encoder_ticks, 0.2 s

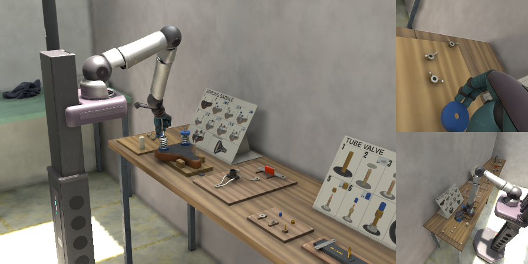R joints 1 72 28 106 3 -26 -47, 472 244 62, 1 1 -100, 72 70 2, 42, tips 15 13 124, 24 70 126, 6 70 125, -10 41 58, -22 41 53. Torso joints 891. Base. Camera -670 -1841 867, 52 79 -32, 83 -55 -1
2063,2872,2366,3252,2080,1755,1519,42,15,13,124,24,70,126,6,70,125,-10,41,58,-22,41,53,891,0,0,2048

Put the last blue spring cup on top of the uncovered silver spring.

2164,2786,2392,3356,2013,1786,1513,28,15,21,124,23,67,125,6,67,124,-10,41,59,-21,41,53,891,0,0,2048
